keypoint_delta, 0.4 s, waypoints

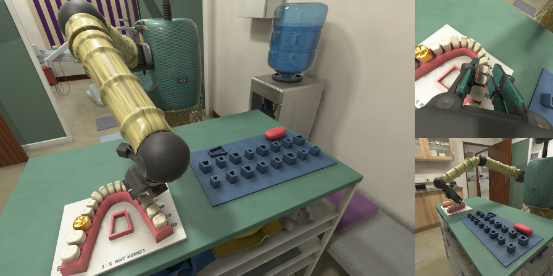R -184 382 377, -47 75 46, 71 1 70, 30. Base. Camera 478, -1 54 84, 100 2 0

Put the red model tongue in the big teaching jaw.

R500492500 B500500500
